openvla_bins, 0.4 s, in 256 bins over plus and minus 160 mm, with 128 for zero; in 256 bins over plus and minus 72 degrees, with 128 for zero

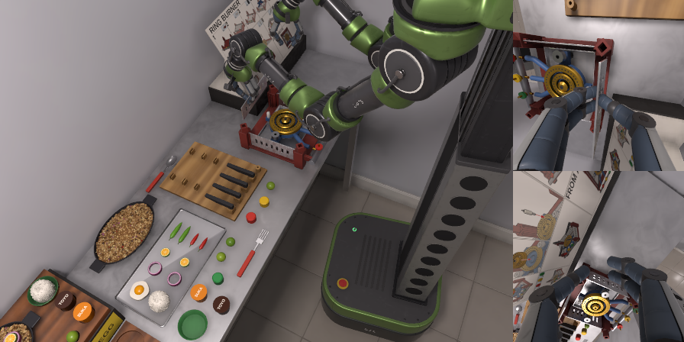R 109 -461 1502, 8 59 80, 99 -10 -2, 25, tips 0 -21 145, 12 21 146, -12 21 147. L -27 -245 1419, 28 61 74, -83 -23 50, 0, tips 0 7 144, 12 -7 146, -12 -6 146. Base. Camera 2011, -9 -59 -80

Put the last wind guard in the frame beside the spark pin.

128 128 128 128 128 128 52 128 128 128 128 128 128 128 128 128 131 138 139 129 130 128 0 128 128 128 128 128 128 128 128 128 128 128 128
